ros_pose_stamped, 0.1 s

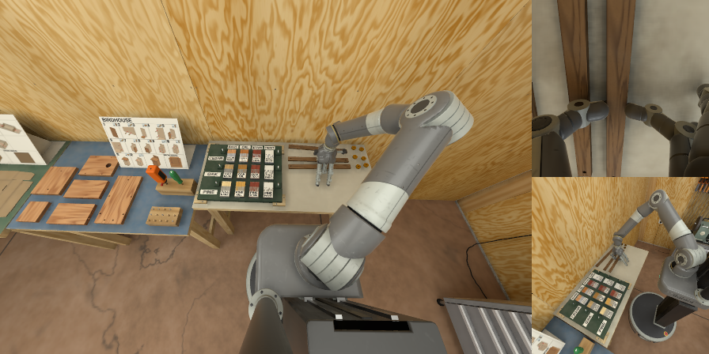R 576 -149 17, 0 0 -100, -100 -1 0, 20, tips 0 -27 159, 30 111 168, 0 16 161, -30 115 165. Base. Camera 7 157 879, 50 1 -87, 1 -100 0
pose: {position: {x: 0.5756, y: -0.1487, z: 0.0168}, orientation: {x: -0.711, y: 0.703, z: 0.000, w: 0.002}}
gripper: {position: 0.0198}
thumb: {thumb_x: 0.0000, thumb_y: -0.0275, thumb_z: 0.1586}
index: {index_x: 0.0303, index_y: 0.1106, index_z: 0.1675}
middle: {middle_x: 0.0000, middle_y: 0.0156, middle_z: 0.1607}
ring: {ring_x: -0.0303, ring_y: 0.1152, ring_z: 0.1651}
base: {forward: 0.0000, left: 0.0000, turn_left: 0.000}

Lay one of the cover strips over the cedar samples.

pose: {position: {x: 0.5754, y: -0.1487, z: 0.0302}, orientation: {x: -0.712, y: 0.703, z: 0.000, w: 0.002}}
gripper: {position: 0.0048}
thumb: {thumb_x: 0.0000, thumb_y: -0.0215, thumb_z: 0.1556}
index: {index_x: 0.0303, index_y: 0.1041, index_z: 0.1715}
middle: {middle_x: 0.0000, middle_y: 0.0061, middle_z: 0.1557}
ring: {ring_x: -0.0303, ring_y: 0.1131, ring_z: 0.1666}
